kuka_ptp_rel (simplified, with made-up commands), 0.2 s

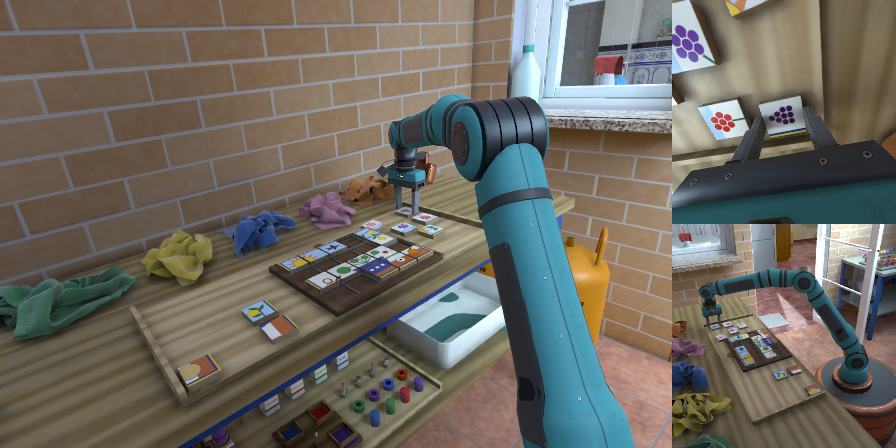R joints 28 30 73 0 77 55, 839 -415 34, 0 0 -100, 99 12 0, 53. Camera -20 380 457, 79 -49 -37, -55 -83 -9

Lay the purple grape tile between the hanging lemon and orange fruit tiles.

PTP_REL {A1 0.00, A2 -0.08, A3 -0.55, A4 -0.02, A5 0.67, A6 0.00}
GRIP(46.2)
